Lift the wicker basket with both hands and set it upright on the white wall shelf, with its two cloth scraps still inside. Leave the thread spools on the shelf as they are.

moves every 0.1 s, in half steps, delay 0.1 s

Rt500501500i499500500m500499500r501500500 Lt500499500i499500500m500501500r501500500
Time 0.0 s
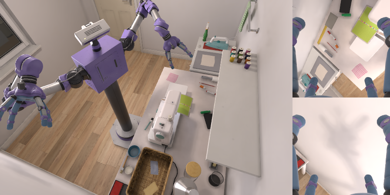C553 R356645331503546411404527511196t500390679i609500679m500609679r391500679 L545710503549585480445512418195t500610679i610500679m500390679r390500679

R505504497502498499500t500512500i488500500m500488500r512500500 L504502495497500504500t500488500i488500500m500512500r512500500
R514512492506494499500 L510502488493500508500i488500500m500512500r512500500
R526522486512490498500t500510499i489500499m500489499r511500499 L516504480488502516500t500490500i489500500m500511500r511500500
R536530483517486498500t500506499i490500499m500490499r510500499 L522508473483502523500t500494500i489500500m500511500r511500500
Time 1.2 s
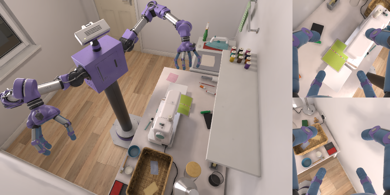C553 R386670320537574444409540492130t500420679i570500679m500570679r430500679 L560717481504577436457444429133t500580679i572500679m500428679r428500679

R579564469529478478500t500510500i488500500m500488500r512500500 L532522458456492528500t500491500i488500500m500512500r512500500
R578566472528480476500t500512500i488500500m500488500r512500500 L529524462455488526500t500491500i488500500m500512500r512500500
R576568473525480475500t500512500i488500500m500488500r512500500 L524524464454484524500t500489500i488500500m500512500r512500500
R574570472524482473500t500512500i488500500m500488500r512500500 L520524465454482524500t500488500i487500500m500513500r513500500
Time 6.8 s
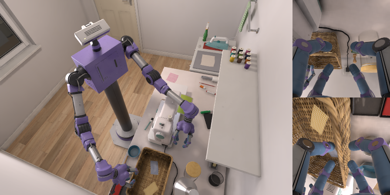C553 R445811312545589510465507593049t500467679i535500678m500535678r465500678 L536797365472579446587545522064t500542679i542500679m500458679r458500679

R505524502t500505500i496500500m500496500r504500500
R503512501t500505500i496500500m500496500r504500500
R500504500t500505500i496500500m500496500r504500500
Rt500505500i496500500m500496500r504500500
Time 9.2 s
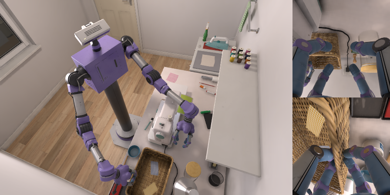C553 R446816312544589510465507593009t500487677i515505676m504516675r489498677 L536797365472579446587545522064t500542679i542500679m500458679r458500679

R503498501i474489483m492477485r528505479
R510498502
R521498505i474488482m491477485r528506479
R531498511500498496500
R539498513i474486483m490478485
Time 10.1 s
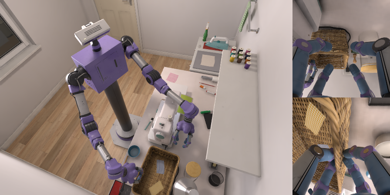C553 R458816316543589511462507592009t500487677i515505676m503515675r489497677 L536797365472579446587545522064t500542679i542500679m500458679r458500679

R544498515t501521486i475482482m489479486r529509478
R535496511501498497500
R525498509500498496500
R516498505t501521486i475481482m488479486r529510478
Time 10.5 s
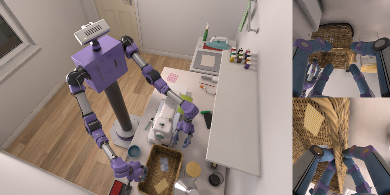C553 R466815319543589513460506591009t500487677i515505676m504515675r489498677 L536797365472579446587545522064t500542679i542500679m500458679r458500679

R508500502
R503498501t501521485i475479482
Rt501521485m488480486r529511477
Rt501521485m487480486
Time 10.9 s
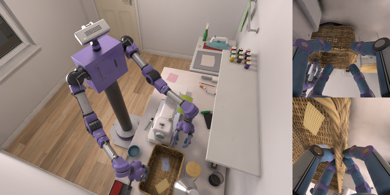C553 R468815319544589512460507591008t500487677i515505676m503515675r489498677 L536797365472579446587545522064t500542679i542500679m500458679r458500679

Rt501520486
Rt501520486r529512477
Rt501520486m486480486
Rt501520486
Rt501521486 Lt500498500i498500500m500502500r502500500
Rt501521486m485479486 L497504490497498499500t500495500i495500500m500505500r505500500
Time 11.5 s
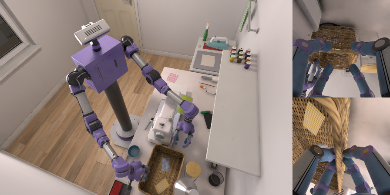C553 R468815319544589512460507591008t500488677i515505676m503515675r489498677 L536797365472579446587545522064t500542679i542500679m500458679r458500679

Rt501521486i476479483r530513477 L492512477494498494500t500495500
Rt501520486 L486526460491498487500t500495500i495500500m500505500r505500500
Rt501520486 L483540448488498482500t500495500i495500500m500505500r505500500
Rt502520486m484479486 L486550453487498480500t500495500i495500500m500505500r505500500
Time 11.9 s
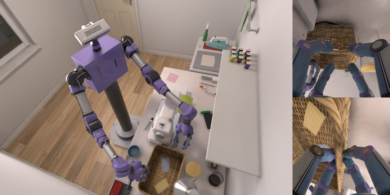C553 R468815319544589512460507591008t500488677i515505676m503515675r489498677 L535800360476578442588542521054t500537679i537500679m500463679r463500679

Rt502520486r530514477 L491548466490498481500t500495500i495500500m500505500r505500500
Rt502520486 L495544482492498486500t500495500i495500500m500505500r505500500
Rt502520486 L497532490494498489500t500495500i495500500m500505500r505500500
Rt502520486m483479485 L500520496496498493500t500495500i495500500m500505500r505500500
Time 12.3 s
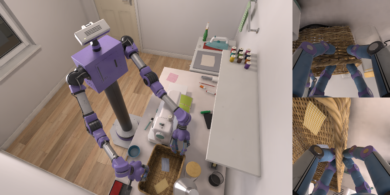C553 R468815319544589512460507591008t500488677i515505676m503515676r489498677 L533809353485576437592533519043t500531679i532500679m500468679r468500679

Rt502520486r530515476 L499510498t500495500i495500500m500505500r505500500
Rt502520486 Lt500495500i494500500m500506500r506500500
Rt502520486 Lt500495500i494500500m500506500r506500500
Rt502520486m482479485 Lt500495500i494500500m500503500r503500500
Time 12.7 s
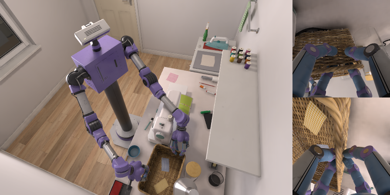C553 R468815319544589512460507591008t500488677i515505676m503515676r489498677 L533812352489575435594530518030t500524679i525500679m500474679r474500679

Rt502520486r530516476 Lt500495500i494500500m500500499r500500499
Rt502520486 Lt500495500i499500499
Rt502520487 Lt500495500
Rt502520487
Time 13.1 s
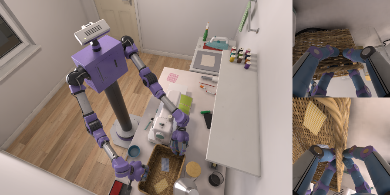C553 R468815319544589512460507591008t500488677i515505676m503515676r489498677 L533812352489575435594530519022t500518679i520500680m499476679r475499679

Rt502520487 Lt500496497i492500497m501508496r508501496
Rt502520487 Lt500492494i484500493m501516492r516501492
Rt502520487 Lt500487491i478500489m501523488r522501488
Rt502520487 Lt500488493i482498490
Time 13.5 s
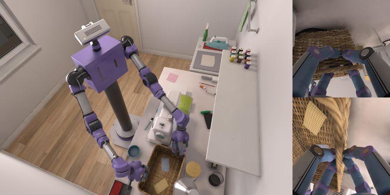C553 R468815319544589512460507591008t500488677i515505676m503515676r489498677 L533812352489575435594530519020t500516679i518501678m499476679r476499679

Rt502520487 Li486495492m504520489r520504489
Rt502520486 Li487494493r519506490
Rt502520486 L500498500i487493493m506518490r519507490
Rt502520486
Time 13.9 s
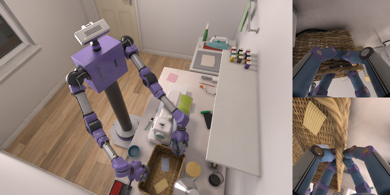C553 R468815319544589512460507591008t500488677i515505676m503515676r489498677 L533813352489576436594530519014t500513677i513503676m496479678r479496678

Rt502520486 Li487492492r519508489
Rt502520486
Rt502520486 Li487491492m507519489r519509489
Rt502519487i477479483 Lt499491495i487490493m507518490r518509490
R500492500t502516489i480481486m484483488r526515480 L499490498t499491495i488489493m507517491r517510490
R499478498t501514491i483482489m485486491r523514484 L498478496499502503500t499492495
R496460497498502496500t501513492i485484490m486487492r520513486 L497462495498502505500t499492495i489488492
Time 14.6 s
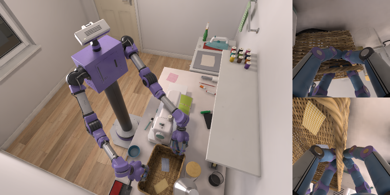C553 R468815319544589512460507591008t500488677i515505676m503515676r489499677 L532812352489576436594529519014t500513677i513503676m497479678r479496678

R494448497t501511493i486484491m487488492r519512487 L497446490498502508500t499492496i489487493r516511491
R489434497500504496500t501511494i486485492m487489493r518511488 L493430490500504509500t499492496
R486418496502504495500t501510493i487485492r517511488 L492416489501506511500t499492496r515512491
R486422499500504496500t501510494m488490494 L488422490500506509500t499493496r515513491
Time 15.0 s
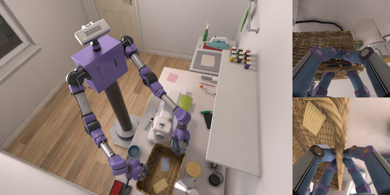C553 R466802318546588510462509592009t500488677i515505677m502516676r488499677 L531800350485577438593533518014t500513677i513503676m498479678r480496678

R488440499501504497500t501510494i488485493r517511489 L490440494499504507500t499493496
R493466499t501510494 L492466498t499493496
R497486499t501510494i488486493r516510489 L496486497498502505500t499493496
Rt501510494m488491494 Lt498493496
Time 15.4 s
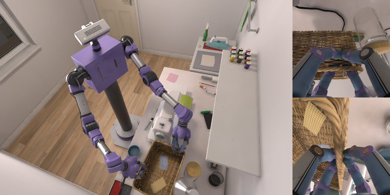C553 R464792318547588509465509593009t500488677i515505677m502516676r488499678 L530789349482577439592535517014t500514677i513503676m498479678r480496678

Rt501510494 Lt498493496
Rt501509494i489486494m489492495r515510490 L498498501t498493496i489488493m506515491r514512492
R495484503501502497500t501508495i492487495m490494496r513509492 L496484500t498495497i492489495m506513492r511511493
R487466505500504496500t501507496i493488496m491495497r511508493 L487464498500502504500t498496498i493490496m506511493r510511494
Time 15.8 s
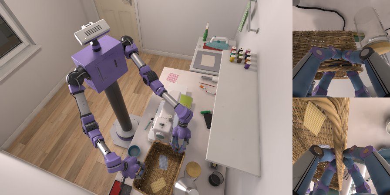C553 R464791318546588510465508593009t500488677i515505677m502516676r488499677 L530789349482577439592535517015t500514677i513504676m498479678r480496678

R472440508500506496500t501506497i494489497m492496498r510507494 L475440495503504505500t498497498i494490497m506510494r509510495
R460420510500510496500t501506497i495489497m492497498r509507495 L464420496505506504500t499497499i495490498r508510496
R457406514500512496500t501506497m492497499r508507495 L462408497506508503500t499497499i496491498m506509495r507509496
R462402518503510496500t501506497i496490498 L468402499507508501500t499497499
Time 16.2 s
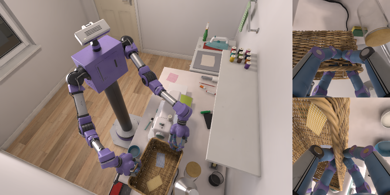C553 R457778320549587506471510595011t500487678i515505677m502517676r488499678 L524775349479579442592536516015t500514677i514504677m498479678r480497678

R473398517503510496500t501506497m493497499 L476400502508506498500t499497498
R479396516502510495500t501506497 L481398503508504498500t499497499
R486396516502510495500t501506496r508506495 L487396505507504496500t499497499m506508496r506507497
R492394515502510495500t501506496 L492396506507504492500t499497499i496491498m506507496
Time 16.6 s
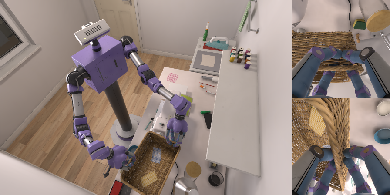C553 R451757324552586503479509597012t500486678i516504677m503518677r487499678 L519754349480583448593533515015t500515678i514504677m499480678r480498678

R497392515501508493500t501506496 L497398511508502489500t499497498
R499392514500506491500t501506497m492497499r508506496 L498396513508500489500t499497498m506506497r505506497
R503394514500506491500t501506497 L500396513507498487500t499497498
R510394515499506489500 L506396515506498486500t499497498
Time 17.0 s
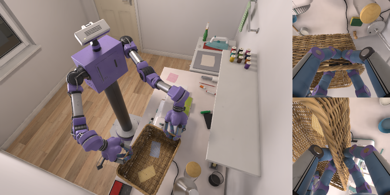C553 R451737326555584501484510598013t500485678i517504677m504518677r487499678 L519736351486587452596525516014t500515678i514503677m499481677r480499677

R517394516498504488500 L513396520505496484500t499497498m505505497
R524396515498502488500 L518398522504494482500t499496498r504505498
R536400512497500486500 L528404526503492480500t499496498
R548404513497498486500 L537408528503492480500t499497498
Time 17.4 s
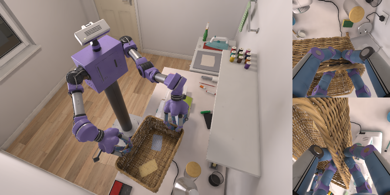C553 R455713329561579498487512598014t500485679i518504678m505519678r487500678 L523711356500590456597510520014t500515678i514501677m499481677r481500677

R558410512498496488500 L548414531502490478500t499496498m505504498
R567418512498496488500 L556422533500488479500t499496498
R577428513499496489500 L562432535500486479500t499496498i496495498
R583436515500496491500 L568440538500486479500t499496498i496496498r504503498
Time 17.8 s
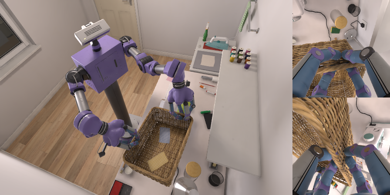C553 R466697331565576500483514598016t500485679i519503678m506520678r488500678 L532695361514589457596497527014t500515677i513500677m499481677r481501677

R585442523499494494500 L574446540499488480500t499496498
R586446529497496495500 L574452542499490480500t499496498
R588450533498498496500t501506496m489494496r506504496 L578456544499490480500t499496498i497497498
R586454538498498496500t501506496 L580458548500492482500t499496498m505503499r504502498
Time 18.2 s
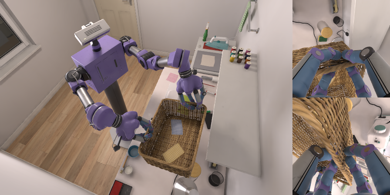C553 R487684336566575504477515596016t500485679i520503679m506520678r488501678 L550682371532586460592483536014t500515678i513500677m499481677r481501677

R586458542497500499500t501506497 L583464549500494482500t499496498
R588464546t501506497 L585468550500496482500t499496497i497498498r504501498
R587468549498502496500t501506497 L587474549499496480500t499496498m505504498
R588474550498504496500t501507496 L587478549499496480500t499496498
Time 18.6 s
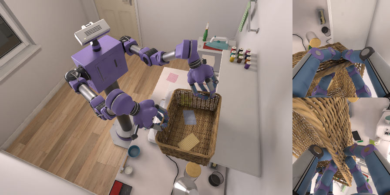C553 R506676345564577505475514596016t500485679i519503679m505520677r488500678 L568674381544581461587472540015t500515678i513500676m499481677r481501677

R588478550t501506496m490494497 L588486550498498483500t499496498
R590484554t501507496 L591488551498500483500t499495497i497499498r503501498
R588488555497506495500t501506497i492492496 L592492549498500483500t499495497
R587492553t501506497 L591496547498500483500t499495497
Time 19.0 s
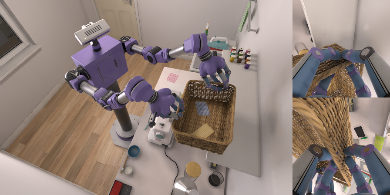C553 R523673355564577505475514596016t500485678i519503678m505520677r487500678 L585671390552576461584464542015t500515678i513500676m499481677r481501677

R589494552498508492500t501506497 L592500549497500481500t499495498i497499499r502500499
R591500551497508490500t501506497 L593504548497500481500t499495498
R592506549496508488500t501506497r506505497 L595510547497498481500t499495497
R591510547496510488500t501507497 L594516545497498481500t499495497i497500499
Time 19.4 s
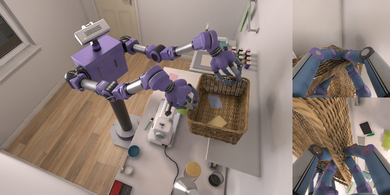C553 R544673368565576502478516596016t500484679i519503678m505520677r487500678 L608671401561568459578454543015t500515678i513500676m498481677r481501677

R587514540497510486500t501507497 L589524539498498483500t499495497m506504498
R580518532496508484500t501507496 L581528534496498484500t499495497
R569524520495508482500t501507496r506504496 L569530527497498486500t499495497
R560524511494508480500t501507496 L559534521499496489500t499495497m507504498
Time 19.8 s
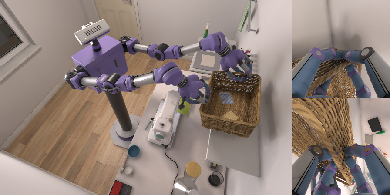C553 R562677377569572498483519597017t500484679i520503679m505521678r487501679 L626675409569560459573448545015t500515678i512501676m498480677r481500677

R549526499497506481500t501507496 L546538514500494491500t499495497
R538526491498504483500t501507496i490492495 L532538508501494493500t499495497
R530524484497504486500 L522538504502496495500t499496498
R526522484496506488500t501511495i490490496m490493498r506504497 L518532504501496497500t499496498r504501498
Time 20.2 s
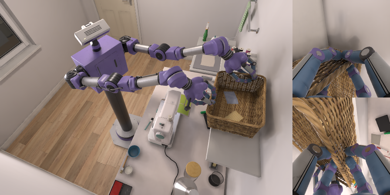C553 R570683378574567497484522596023t500480681i521505679m505522677r486500679 L633681410573556460568445548013t500514677i512501676m497481677r480500677

R518512488 L514524504t499497498i498499498
Rt501513493i492489496 L507516505502498499500t499497499
Li496500498
R515504490 Li496500498r504502499
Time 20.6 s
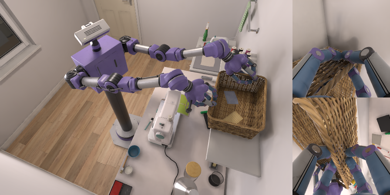C553 R571685378575566498483522596025t500478681i520507678m505522678r485500679 L635683410574555461567444549012t500513676i512500675m497481677r479499677

R512504489495510491500 Li498500499
L507512505t500498498i496500497
Lt500498499i498500499m507504498
Li496500498r504502498
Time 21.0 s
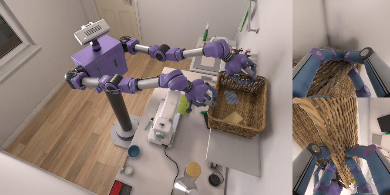C553 R571685378576565498483522596024t500478681i520507678m505522678r485500679 L635683410574555461567444549012t500513677i511500675m497480677r479499678

L500500500500500500500
Li498500499
Rt500512495i490493497m495491497r509500495 Lt500498498i496500498m507504499
R513502491 Lm507503499
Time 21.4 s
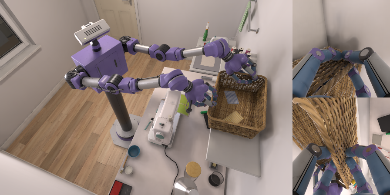C553 R571685378576565498483523596024t500479680i520506678m505522678r485500679 L635682410574555461567444549012t500513677i511500676m497480677r480499678

L503506501t500497498
L500500500500500500500
hold
R510502490
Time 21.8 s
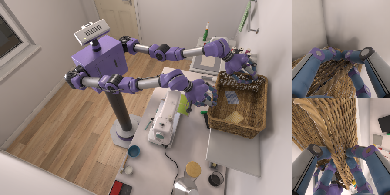C553 R572685378576565497484523596023t500480681i520508678m506523679r487499678 L635681410574555461567444549013t500513677i512501676m498481677r480500678

hold
Ri491496496m496491496 Lm504502499r503501499
Rt500505496i496496497m496495497r502501497 Lt500499500i498499499m502501500r501501500
Rt500491498i510496499m496508499r486501500 Lt500501500i501500500m500499500r499500500
R510502493t500476500i522495500m496520500r476501501 Lt500503500i503500500m500497500r498500500
Rt500478500i525496502m496523502r470501502 Lt500505500i505500500m501496500r496500500
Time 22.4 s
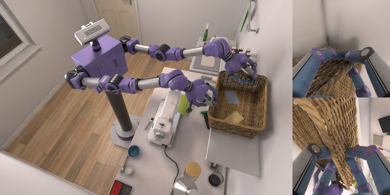C553 R572685377576565496485523596026t500478679i521508677m507524677r485499677 L635682410574555461567444549014t500514677i512501676m497480678r479500678

Rt500482499i519494502m496518502r477501502 L499498498t500514500i517500501m501486500r487500500
Ri509496501m497508501 Lt500520501i523499503m502481501r483500501
Rt500497499i503497500m498502500r495500500 Lt500518501m502487501r487500500
Rt500501500 Lt500510501i512499502r493500501
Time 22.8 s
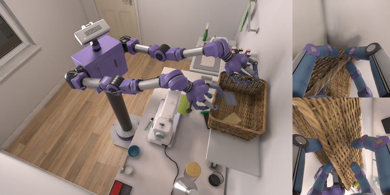C553 R573685376577563494487524596073t500453679i545501679m501546679r456500679 L635682410574555461567444549040t500528677i526501677m499468678r468500678

R500500500 Lt500504501
hold
hold
Li501500500m500499501
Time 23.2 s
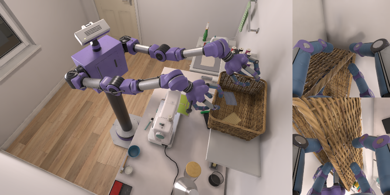C553 R573685376578563494488525596072t500454679i546500679m500546679r454500679 L635682410574555461567444549057t500539679i538500679m500462678r461500679

R499494498499500498500 L499498503502498499500
R498488496500502496500 L498496508
R495480496498504492500 L490480512
R494474494497504490500 L482462512501500497500
R487466493497504490500 L467444515500500496500
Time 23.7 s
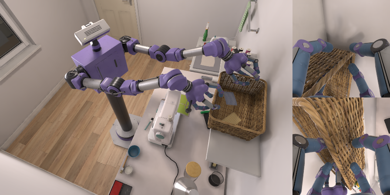C553 R572683376579560492490526596072t500454679i546500679m500546679r454500679 L634680412574555462567444549058t500539679i539500679m500461679r461500679

R476460488496504488500 L457438516
R463460486495504491500 L449436523499498498500
R453462484496504493500 L440434528498498496500
R440464485498502492500 L431442532498500496500
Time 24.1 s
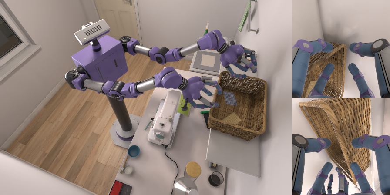C553 R569676374583554489494529596072t500454679i546500679m500546679r454500679 L627669415576553462565442549058t500539679i539500679m500461679r461500679

R430468483499502494500 L426446535498500496500
R424472481 L426456535
R421476483 L426464535501498497500
R426484485500500500500 L436474532
